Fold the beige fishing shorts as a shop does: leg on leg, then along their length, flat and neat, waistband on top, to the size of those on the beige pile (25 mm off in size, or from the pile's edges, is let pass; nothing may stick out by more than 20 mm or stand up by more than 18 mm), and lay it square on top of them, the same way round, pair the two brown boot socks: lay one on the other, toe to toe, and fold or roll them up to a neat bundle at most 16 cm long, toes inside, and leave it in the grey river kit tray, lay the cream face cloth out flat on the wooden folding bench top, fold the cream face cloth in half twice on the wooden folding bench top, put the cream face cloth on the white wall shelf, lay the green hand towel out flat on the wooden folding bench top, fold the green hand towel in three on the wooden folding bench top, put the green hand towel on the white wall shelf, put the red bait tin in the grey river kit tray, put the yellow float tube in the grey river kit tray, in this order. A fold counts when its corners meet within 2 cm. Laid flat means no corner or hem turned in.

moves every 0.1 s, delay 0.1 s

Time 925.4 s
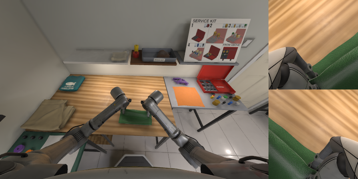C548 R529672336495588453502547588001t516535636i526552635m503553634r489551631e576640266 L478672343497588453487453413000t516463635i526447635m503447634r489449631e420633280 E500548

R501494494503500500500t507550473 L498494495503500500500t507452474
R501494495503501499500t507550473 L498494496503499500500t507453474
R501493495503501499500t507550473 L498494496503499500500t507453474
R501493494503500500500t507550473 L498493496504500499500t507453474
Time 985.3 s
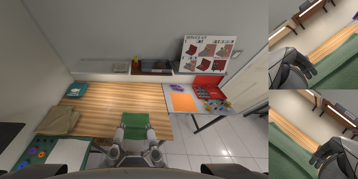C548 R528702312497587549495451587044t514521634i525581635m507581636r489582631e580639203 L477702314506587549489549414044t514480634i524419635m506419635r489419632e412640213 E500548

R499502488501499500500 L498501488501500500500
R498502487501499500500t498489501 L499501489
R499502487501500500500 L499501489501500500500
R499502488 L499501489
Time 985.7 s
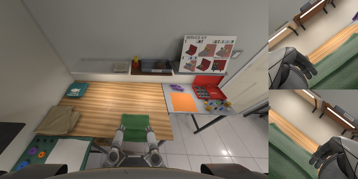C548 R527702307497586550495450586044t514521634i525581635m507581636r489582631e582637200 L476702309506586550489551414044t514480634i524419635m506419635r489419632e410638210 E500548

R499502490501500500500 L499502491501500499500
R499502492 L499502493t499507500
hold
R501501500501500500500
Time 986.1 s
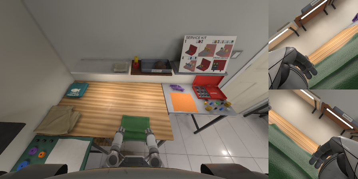C548 R527702304497586551495449586053t512512635i525581635m507581636r489582631e583636199 L476702307507586551489551415044t514480634i524419635m506419635r489419632e409637209 E500548

Rt501506499
Rt502509499 Lt499506500
Rt501509499
Rt501506500 Lt500502500
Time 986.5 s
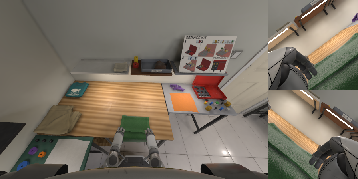C548 R527702304497586551495448586049t513516634i525581635m507581636r489582631e584636199 L476702307507586551489551415048t513484634i524419635m506419635r489419632e409637209 E500548

R500500501t501505500 Lt500501500
R500501502t501504500
Rt501504500 Lt500500501
Lt500499500
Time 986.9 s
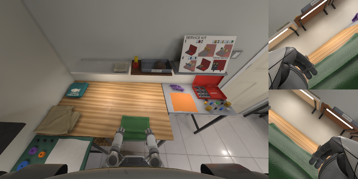C548 R527702304497586551495449586046t513519634i525581635m507581636r489582631e584636200 L476702307507586551489551415048t513483634i524419635m506419635r489419632e409637209 E500548

hold
Rt501505499 Lt500499500
L500500501t500498500
hold
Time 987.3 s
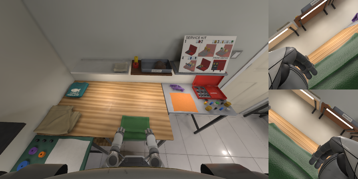C548 R527702304497586551495449586045t514520634i525581635m507581636r489582631e583636200 L476702307507586551489551415047t513483634i524419635m506419635r489419632e409637209 E500548

Lt500497500
hold
Lt501497500
Lt501497500
Lt501497500
Rt500503500i500501500m500501500r500501500 Lt500498500i500498500m500498500r500498500
R500498502t500498500i500505500m500505500r500505500 L500498501t500503500i500495500m500495500r500494500
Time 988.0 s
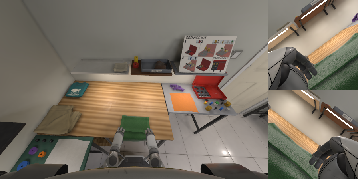C548 R527702304497586551495449586045t514521634i525581635m507581636r489582631e583636200 L476702307507586551489551415045t513481634i524419635m506419635r489418632e409637209 E500548

R500495502t499494500i500508500m500508500r500508500 L500495501t499507500i500492500m500491500r500491500
R500493502499500500500t498489500i500510500m500510500r500510500 L500493501t498512500i500490500m500490500r500490500
R500492501498500500500t498487500i500509500m500509500r500509500 L500492501498500501500t498510500i500491500m500491500r500492500
R500492502495500500500t499492500 L500493503494500501500m500495500
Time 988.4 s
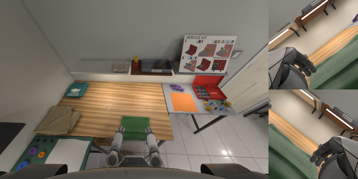C548 R527700305497587550495450586062t512512634i525591635m507591636r489591631e583636198 L475700307507586550489551415064t512489634i524409635m506409635r489408632e409637207 E500548

R499494504491500499500 L501494505491500501500
R499495507489500499500 L501494508490500502500
R498495510489501499500e483504503 L501495510489500502500
R498496511490501499500e499506515 L501497510489500502500
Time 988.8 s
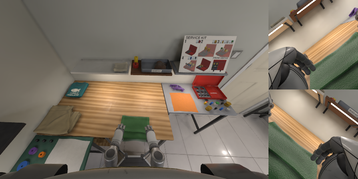C548 R527698307498593536495463593072t511507634i525594635m507595636r489595631e573637195 L476698310505593536488537408072t511493634i524405635m506405635r489405632e415638206 E500548

R499498511489501499500 L502498511489500502500
R499500510490501499500 L502499511490499501500
R499500509491502499500 L501500510492498501500
R499501509492503500500 L500502510493498501500
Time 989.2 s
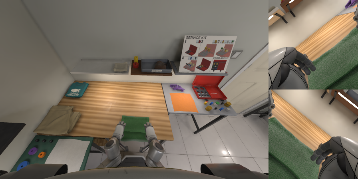C548 R526698310499597524496476597072t511507634i525594635m507595636r489595631e574639200 L476698313504597524488524404072t511493634i524405635m506405635r489405632e414640211 E500548

R499503509493502500500e504507522 L501503510493498501500
R500504511493502499500e504507524 L501504511492498501500
R501505512493503499500e499506523 L501505511492498501500
R500504510494503500500 L501504510494498501500
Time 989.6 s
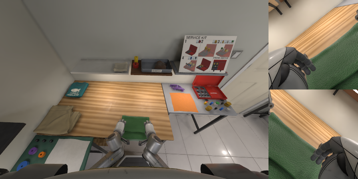C548 R526700315500599514499486599072t511507634i525594635m507595636r489595631e575642210 L476700317502599513491513401072t511493634i524405635m506405635r489405632e415642219 E500548

R499503506495501500500 L500503507496499501500
R500502502497500500500 L500502503
R500500500 L500500500499500500500
hold
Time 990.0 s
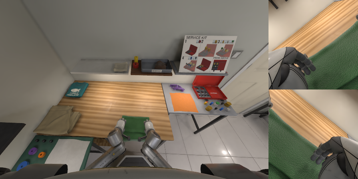C548 R526702316500600507501493600072t511507634i525594635m507595636r489595631e574643215 L476702319501600508492508401072t511493634i524405635m506405635r489405632e417643224 E500548

hold
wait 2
L500499500
R501499499 L500500500
L500500500
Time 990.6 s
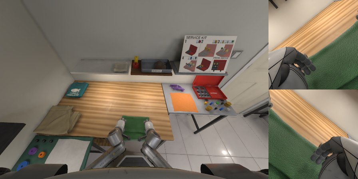C548 R526702317500600507501493600072t511507634i525594635m507595636r489595631e574643215 L476701320501600507492507401072t511493634i524405635m506405635r489405632e417643225 E500548

hold
hold
R500502499 L500502499
R500504499 L500504499
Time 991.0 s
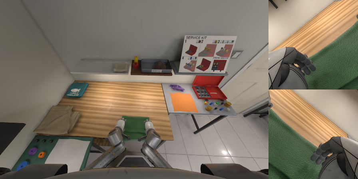C548 R526702317500600507501493600072t511507634i525594635m507595636r489595631e574643215 L476702320501600507492507401072t511493634i524405635m506405635r489405632e417643225 E500548

R500505499 L500505499
R500505499 L500505499
R500505499 L500504499
R500504499 L500503499
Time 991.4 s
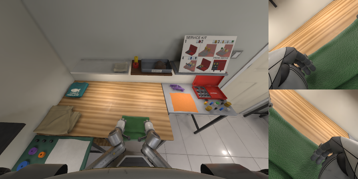C548 R526704317500600507501493600072t511507634i525594635m507595636r489595631e574643215 L476704320501600507492507401072t511493634i524405635m506405635r489405632e417643225 E500548

R500502499 L500503499
R500502499 L500503499
hold
R500502499t500501500m500500499
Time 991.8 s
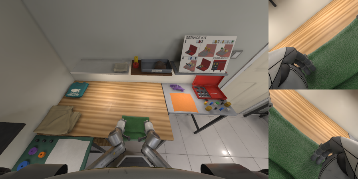C548 R526705317500600507501493600072t511507634i525594635m507595636r489595631e573643216 L476705320501600507492507401072t511493634i524405635m506405635r489405632e418643225 E500548

hold
Lt500499499
Rt500499500i500502500m500501500r500501500 Lt500502499i500498500m500497500r500497500
R500502500500501500500t499496500i500506500m500505500r500505500 L500501500t499506499i500494500m500493500r500494500
R500502501t499491500i500510500m500510501r500508500 L500501502t498510500i500491500m500488500r500491500
R500502502500500500500t498486499i500514499m500514500r500510500 L500501503t498515500i500490500m500485500r500490499
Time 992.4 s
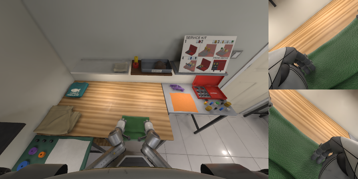C548 R526705317500600507501493600076t511506634i525598636m507597635r489598632e573644216 L476705320501600507492507401078t511495633i525401635m506401635r488401632e418643226 E500548

R501502502t497482498i500514498m499517499r500511500 L500501502499500501500t497517498i500493501m500483499r500489499
R501502502500500500500t497481496i500510499m499517499r500509500e505501506 L500501502t498517496i500493500m500485499r500492500e499500506
R501501502i500503500m500512499r500506500e508500508 L500501502t498513495i500495499r500495500e498500505
R501501502500500500500t499493497i500499501e506500507 L500500503t499507497m500499500
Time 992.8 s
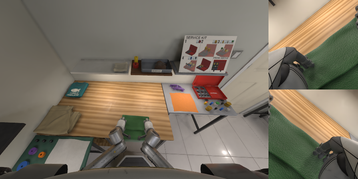C548 R526705319500600506501494600104t508486631i525614634m506619634r489612632e575644219 L477706322500600506492506401104t508515631i525390636m507380635r488388631e418643228 E500548

R501500502t500499499m500501500 L500500502500500500500t500501499i500497499m500506500
R500500502499500500500t500503500m500499500 L500500502t501495502m500507501
R500500502t501506502i500499501m500497501 L500499503t501493504m500506501
R500500503t501507503m500496501 L501499503499500500500t501493504i501497499m500504501
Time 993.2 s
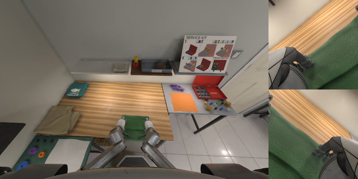C548 R526706320500600505501495600104t508486630i525612635m506620634r489613632e575644220 L476706323500600506492506401104t508515630i525388635m507385635r488387631e418644229 E500548

R500500503t501508503m500495501 L501500503t501494502m500503500
R500500502t501508502m500495500 Lt501494502i500501500
R500500501t501506501m500496500 L500500501
Rt500503501i500501500m500496501
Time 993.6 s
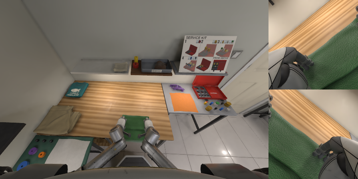C548 R526705321500600505501495600104t509492633i525611635m506615635r489613632e575644221 L477706324500600505492505400104t509510633i525389635m506389635r488387631e418644230 E500548

hold
Rm501497501 Li500496499
Rm501497500
Li500495499m500499501
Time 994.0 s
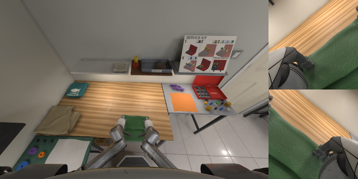C548 R526705321500600505501495600103t509493634i525612635m506613636r489613632e575644222 L477705324500600505492505400103t509509633i525390636m507389635r488387631e418644231 E500548

hold
Ri500501500m500498500 Lm500499500
Li500500501m500499500
Li500501501
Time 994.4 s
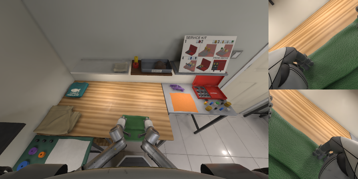C548 R526705321500600505501495600103t509493634i525612635m507612635r489613632e575644222 L477705324500600505492505400104t509509633i525386634m507389636r488387631e418644231 E500548

Lm500499500
R500499499 L500498500m500499500
R500496499 L500495500t500498500
R500493499m499499501 L500493499
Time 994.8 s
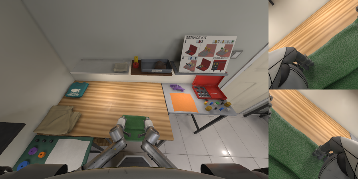C548 R526705321500600505501495600102t509493634i525611635m507611635r489613632e575644222 L477705324500600505492505400104t509508634i525388635m507388636r488387631e418644231 E500548

R500492499t500499500m499500501 L500492499t500501499
R500492500t500497500m500501500 L500492499t500503499
R500492501i500501500 L500492501t500502500
R501492502t500498500m500501500 L500492502
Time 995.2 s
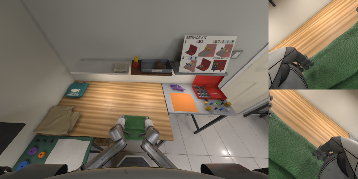C548 R526702321500600505501495600104t509491633i525611635m506611636r489613632e575644221 L477702324500600505492505400104t509509633i525388635m507387636r488387631e418644230 E500548

R501492502m500501500 L500493502
L500495501
R500498499
hold
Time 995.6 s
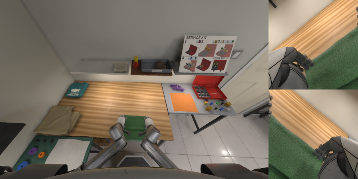C548 R526700322500600505501495600104t509491633i525612635m506612636r489613632e575644222 L477700325500600505492505400104t509509633i525388635m507387636r488387631e417644231 E500548

hold
hold
Rt500503501i500498501m500499500r500499500 Lt500499501i500503501m500502500r500502500
Rt501507501i500494501m500495500r500495500 L501500500t501496501i500507501m500505500r500505500
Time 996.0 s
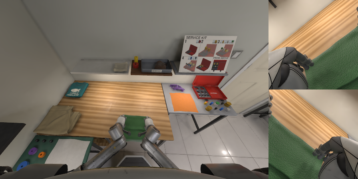C548 R526700322500600505501495600104t509490633i525612635m506612636r489613632e575644222 L477700325500600505492505400104t509509633i525388635m507387636r488387631e417644231 E500548

R500500499501500500500t502510500i500491500m500492499r500492500 L501500501501500500500t501495500r500505500
Rt502510500i500492499m500490500r500490500 Lt501495500m500504500r500505500
R500500498t501508499m500490500r500490500 L500500500i500503500m500504500r500505500
Rt500503500m500495500r500496500 L500500501t500497500m500504500
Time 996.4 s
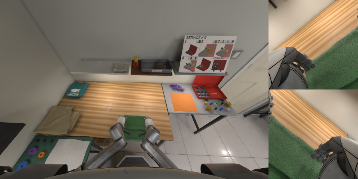C548 R526700322500600506501494600083t511502634i525600636m506603635r489603632e575644221 L477700326500600506492506400093t510503634i525395636m506393636r488394631e418644231 E500548

R500500498501500500500t500502500i500497500m500496500r500496500 Lt500496501i500501500m500501500
Rt500504500m500499500 L500500501t501482501i500507501m500504500
R501500499t500511500i500494501m500498500 Lt500499500i500500499m500502500
R501500499t500501500i500499500m500499500 L500499501t500491500i500504500m500503500
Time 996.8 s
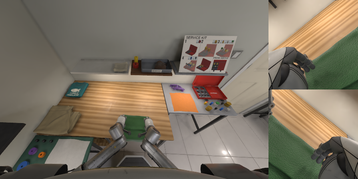C548 R526700321500600507501493600075t511507634i525598635m506598635r489598632e575644221 L477700327500600506492506400077t511492635i525400636m506397636r489396631e418644232 E500548

Rt499496500 Lt499509499i500497499m500499500
Rt499494500 Lm500499500
L500500499
hold
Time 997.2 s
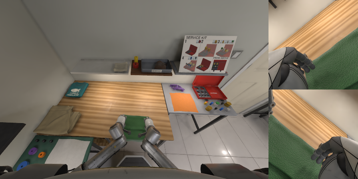C548 R526700321500600507501493600075t511506634i525597635m506597635r489597632e575644220 L477700327500600506492506400085t510499634i525398635m506397636r489396631e418644232 E500548

R500500499t500501500i500498500m500498500r500499500 Lt500503500i500497500m500498500r500498500
R500502497501500500500t501504500i500495500m500495500r500496500 L500502498t499504500i500496500m500497500r500497500
R500505496r500496500 L500505497
R500506495t500504500m500499500r500496500 L500506497
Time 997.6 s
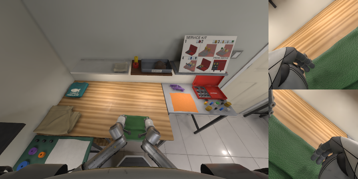C548 R526701321500600507501493600070t512508634i525594635m506594635r489595632e575644220 L477701327500600506492506400092t510503634i525395635m506395636r488394631e418644232 E500548

R500506496t501518499i500490500m500495500 L500506497
R500507497t500501500i500499500m500499500 L500506498
R500506498 L500506499
R500504499501500500500 L500505500
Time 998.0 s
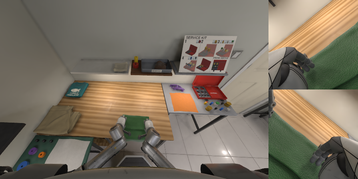C548 R526704320500600507501493600057t513516634i525588635m506590635r489592632e575644219 L477704326500600506492506400094t510504634i525394635m506394636r488394631e419644231 E500548

R500503499 L500503499
R500502499t500498500 L500502499e498500502
R500503499t500497500 Le498500502
Rm500501500
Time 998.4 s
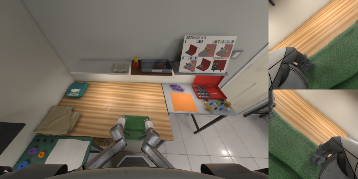C548 R526705320500600508501492600063t512512634i525591635m506591635r489592632e574644219 L477705326500600506492506401094t510504634i525394635m506394636r488394631e418644232 E500548

L500501499
Rt499496500i500501500
L500501499t500499499m500499499
Rm501502500
Rt499494500i501503500m501504500r500502500 L500501500t500503500i500496500m500495500r500496500
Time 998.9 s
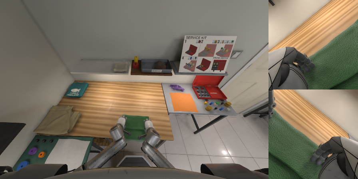C548 R526705320500600508501492600063t512512634i525591635m506591635r489592632e574644219 L477705326500600506492506400094t510504634i525394635m506394635r488394631e418644232 E500548

R500502500500500500500t498489499i501508500m501508500r500505500 L500501501t499506500i500494500m500492500r500494500
R500502501t498484499i501512500m500512500r500509500 L500501502t499506499i500494499m500492500
R501502502t497480498i500515499m500515500r500510500 L500501502t499506498m500494499
R501502502500500500500t497478497i500516498m499517499r500511500 L500501502499500500500i500499500m500497500
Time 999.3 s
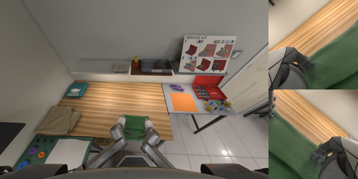C548 R526705321500600507501493600076t511506634i526599636m507598635r489597632e574644220 L477705327500600505492505400104t509508634i525388635m506387635r488388631e419644233 E500548

R501502501t497479495i499509499m499517498r500511500
R501502501500500500500t498483494i499503500m499514498
R501501502t499490496r500504499 Lm500499500
R500500502500500500500t500498499i500499501m500503500e503500506 Lt500499500
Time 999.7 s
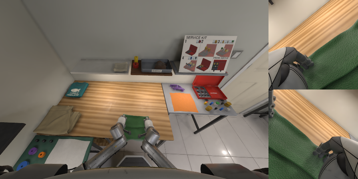C548 R526705322500600506501494600104t508483630i525613634m506619634r489611632e574644221 L477706327500600504492504400104t509511632i525388635m507386635r488388631e419644233 E500548

R500499503t501505503m500499501 Lm500500501
R501499503499500500500t501509504m500496501 Lt500498500m500501500
R500500503t501509504m500493501 Lt501496501
R500500502t501508503m500492501 Lt501495501m500501500
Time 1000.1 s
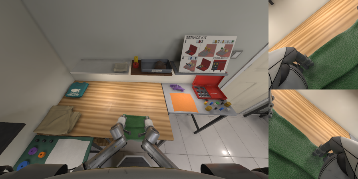C548 R526706323500600506501494600104t508484630i525612635m506620634r489612631e575644223 L477706327500600505492505400104t509511632i525388635m507386635r488388631e419644233 E500548

R500500502t501507503m500493502 L500500500
R500500502t501508502m501494501 Li501501500m500502500
R500501502t501508502m501495501
Ri500501500 Lm500502500
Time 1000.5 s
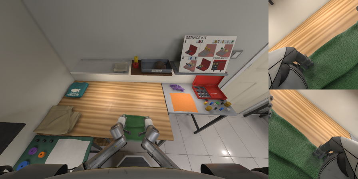C548 R526705324500600505501495600104t509489633i525611635m506613635r489612631e575645224 L477706328500600505492505400104t509507633i525388635m507386635r488388631e419644234 E500548

R500501500 Lt500498501
R500501500500500500500 Lm500502501
Ri500502499
Rt500503501m500498500 Li499500500
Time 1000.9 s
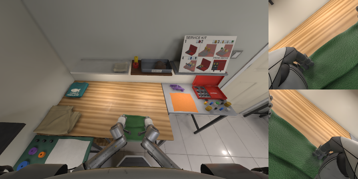C548 R526705325500600505501495600103t509492633i525611635m507611636r489612631e575645225 L477706328500600505492505400103t509507633i525388635m507387635r488388631e419644234 E500548

R500501499i500503499
Rt500501500m500499500 Lm499502500
Rt500499499i500505498
Rt499496499
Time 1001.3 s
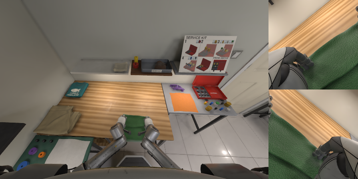C548 R526705325500600505501495600103t509492633i525611635m507611635r489612631e575645225 L477706328500600504492505400103t509507633i525388635m506388635r488388631e419644234 E500548

Rt499494498m500500501
Rt499492497
Ri501505498
Rm500501500
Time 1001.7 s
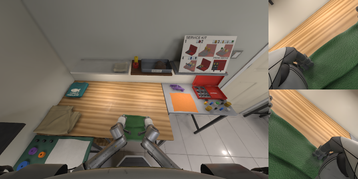C548 R526705325500600505501495600104t508485631i525610635m506611636r489612631e575645225 L477706328500600505492505400103t509507633i524388635m506388635r488388631e419644234 E500548

Rt500503502i501506498 Lm500501500
Rt501506503m500501499
hold
Rt501505502i500501500
